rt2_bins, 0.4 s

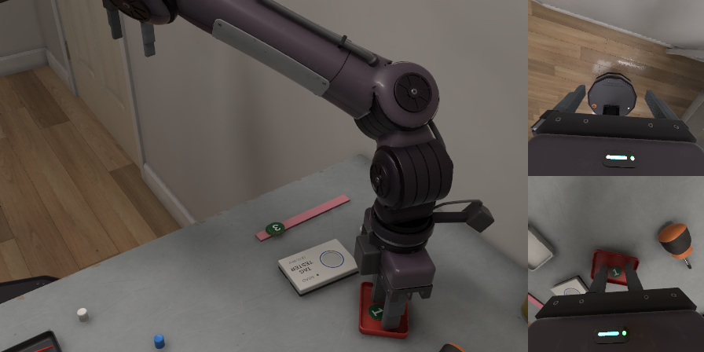R 313 -750 17, 0 0 -100, -57 -82 0, 31. L 444 -4 98, 0 0 -100, 0 -100 0, 110. Camera -122 -988 575, 55 58 -60, 72 -69 0

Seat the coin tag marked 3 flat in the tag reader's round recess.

0 129 160 152 133 133 110 183 128 128 128 128 128 128 0
